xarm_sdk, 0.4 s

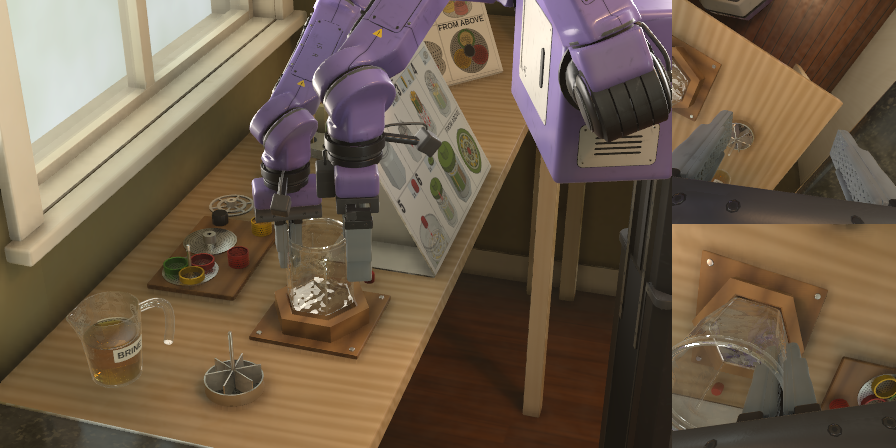R 499 107 117, 1 0 -100, 99 10 1, 8. L 411 357 271, 0 0 -100, 0 100 0, 94. Base. Camera 466 1516 944, -2 -88 -48, -100 4 -3
right.set_servo_cartesian([498.9, 106.7, 117.0, 179.5, 0.2, 96.0])
right.set_gripper_position(70)
left.set_servo_cartesian([411.2, 357.4, 271.0, -180.0, 0.1, 180.0])
left.set_gripper_position(850)
base.move(0.0, 0.0, 0.0)

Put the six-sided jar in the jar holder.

right.set_servo_cartesian([498.3, 103.7, 107.1, 179.9, 0.2, 94.6])
right.set_gripper_position(0)
left.set_servo_cartesian([410.8, 357.1, 271.4, -180.0, 0.1, 180.0])
base.move(0.2, 0.0, 0.0)
